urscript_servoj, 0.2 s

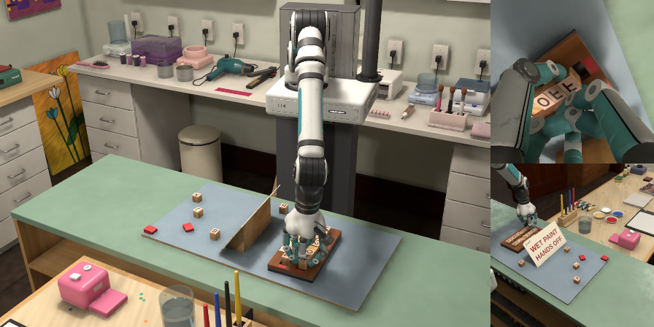R joints -17 57 77 -6 46 117, 674 172 47, 2 -7 -100, -10 -99 7, 18, tips 0 -25 147, -14 4 118, 7 11 148, -7 11 148, 20 7 91. Torso joints 723. Base. Camera 1795 497 927, -82 -34 -46, -37 93 -4
servoj([-0.2995, 0.9886, 1.3467, -0.0993, 0.8053, 2.0388])
rq_move(226)
set_thumb([0.000, -0.025, 0.147])
set_index([-0.014, 0.004, 0.118])
set_middle([0.007, 0.011, 0.148])
set_ring([-0.007, 0.011, 0.148])
set_little([0.020, 0.007, 0.091])
set_torso([0.723])
set_base([0.000, 0.000, 0.0000])

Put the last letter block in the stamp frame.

servoj([-0.3011, 0.9887, 1.3470, -0.0998, 0.8051, 2.0405])
rq_move(250)
set_thumb([0.000, -0.018, 0.144])
set_index([-0.017, 0.005, 0.115])
set_middle([0.006, 0.009, 0.146])
set_ring([-0.005, 0.006, 0.145])
set_little([0.020, 0.007, 0.093])
set_base([0.000, 0.000, 0.0002])
